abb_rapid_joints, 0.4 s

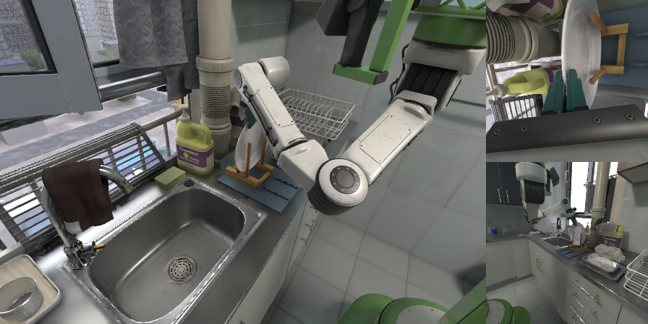R joints -97 65 71 116 -78 -86 -121, 718 221 425, 49 -17 -86, -84 -36 -41, 8. Torso joints 466. Base. Camera 171 740 780, 61 -56 -57, -65 -76 6
MoveAbsJ [-96.9,65.1,70.6,116.3,-77.9,-86.3,-120.7], vmax, fine, tool0;
g_MoveTo 7.6;
Set_torso [466.3];
Set_base [0.0,0.0,0.0];

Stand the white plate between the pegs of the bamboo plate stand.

MoveAbsJ [-96.5,63.8,71.7,117.3,-76.3,-85.9,-121.8], vmax, fine, tool0;
g_MoveTo 0.1;
Set_base [0.0,0.1,0.0];
